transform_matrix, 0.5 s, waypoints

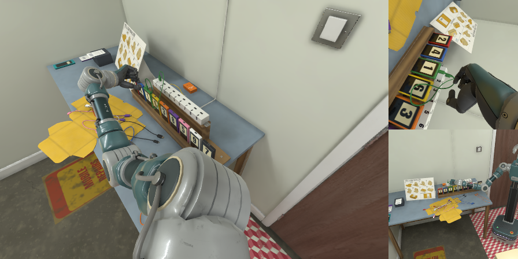R 351 -737 1020, -77 -36 -52, 41 -91 1, 8, tips 18 31 107, 18 63 108, 6 43 74, -10 40 66, -22 39 60. Base. Head -85 48. Camera 61 -84 1472, 6 -67 -74, -100 -9 0
matrix: 0.481 0.414 -0.773 0.351 0.209 -0.910 -0.358 -0.737 -0.852 0.010 -0.524 1.020; gripper: 0.008; thumb: 0.018 0.031 0.107; index: 0.018 0.063 0.108; middle: 0.006 0.043 0.074; ring: -0.010 0.040 0.066; little: -0.022 0.039 0.060
base: 0.000 0.000 0.000
head: -1.482 0.834

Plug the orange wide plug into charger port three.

matrix: 0.892 -0.073 -0.447 0.315 -0.070 -0.997 0.025 -0.667 -0.448 0.009 -0.894 1.030; thumb: 0.018 0.031 0.106; index: 0.017 0.063 0.108; middle: 0.006 0.044 0.074; little: -0.021 0.040 0.060
